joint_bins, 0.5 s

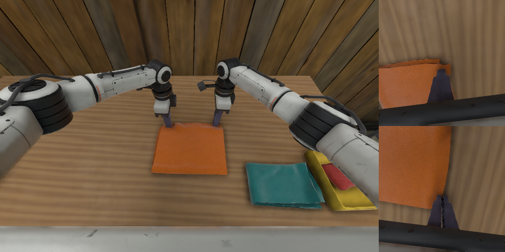R joints 63 7 -66 41 63 -86 123, 570 -116 776, -9 4 -99, 99 -5 -9, 4. L joints 73 10 -95 52 84 -75 -50, 557 91 782, -4 -1 -100, 100 -5 -4, 0. Torso joints 392. Base. Head 0 55. Camera 142 0 1351, 58 0 -81, 0 -100 0

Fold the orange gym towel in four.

128 128 128 128 128 128 128 4 130 117 134 101 133 120 112 72 128 128 128 128 128 128
